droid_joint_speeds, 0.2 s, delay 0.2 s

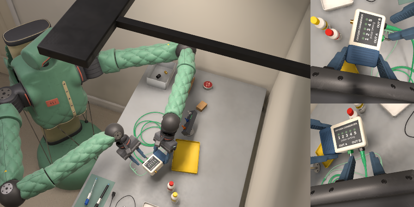R joints 93 20 -82 113 -116 78 87, 710 176 128, 50 34 -80, 20 -94 -27, 36. L joints 116 59 -107 109 110 -69 147, 756 267 138, 16 -34 -93, -98 -17 -11, 69. Torso joints 449. Camera 1411 -224 1630, -50 34 -79, 55 83 1

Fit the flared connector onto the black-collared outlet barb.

[0.02, 0.01, 0.02, 0.04, 0.02, 0.02, 0.02, 0.67, 0.00, 0.00, 0.00, 0.00, 0.00, 0.00, 0.00, 0.47, 0.000]
